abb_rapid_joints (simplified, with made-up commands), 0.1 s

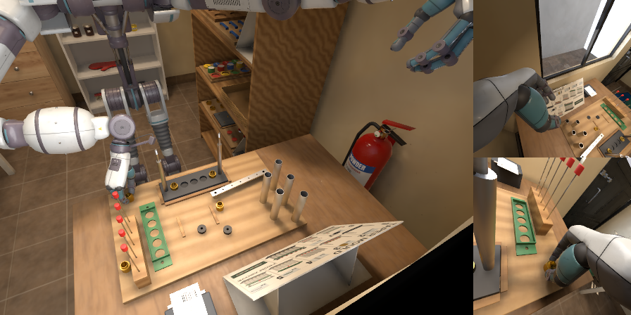R joints 64 41 -95 123 22 -102 122, 492 -119 46, 0 0 -100, 79 -61 0, 9, tips 21 36 153, 23 77 155, 9 54 84. L joints 101 37 -19 27 59 -106 -12, 809 542 596, -26 -47 -85, -96 21 18, 42, tips 22 -27 153, 30 -89 155, 6 -89 154. Torso joints 560. Base. Camera 1145 -17 807, -63 32 -71, 41 91 4
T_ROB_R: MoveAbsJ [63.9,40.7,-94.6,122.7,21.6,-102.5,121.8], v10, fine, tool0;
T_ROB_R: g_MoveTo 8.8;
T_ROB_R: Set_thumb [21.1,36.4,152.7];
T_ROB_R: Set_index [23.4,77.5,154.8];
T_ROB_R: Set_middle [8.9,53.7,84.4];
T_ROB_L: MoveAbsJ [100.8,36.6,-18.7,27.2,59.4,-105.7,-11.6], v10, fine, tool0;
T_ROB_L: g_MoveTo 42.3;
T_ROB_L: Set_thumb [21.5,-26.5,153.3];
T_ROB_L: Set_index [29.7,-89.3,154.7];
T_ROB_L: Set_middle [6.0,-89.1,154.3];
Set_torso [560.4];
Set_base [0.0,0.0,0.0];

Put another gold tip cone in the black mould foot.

T_ROB_R: MoveAbsJ [65.0,41.0,-93.6,124.5,23.2,-104.2,121.4], v100, fine, tool0;
T_ROB_R: g_MoveTo 0.0;
T_ROB_R: Set_thumb [22.5,49.6,149.1];
T_ROB_R: Set_index [25.5,63.6,150.8];
T_ROB_R: Set_middle [8.9,53.7,80.4];
T_ROB_L: MoveAbsJ [100.7,36.6,-18.7,27.3,59.5,-105.7,-11.6], v10, fine, tool0;
T_ROB_L: Set_thumb [21.7,-26.3,153.3];
T_ROB_L: Set_index [29.7,-88.8,154.9];
T_ROB_L: Set_middle [6.0,-89.8,155.0];
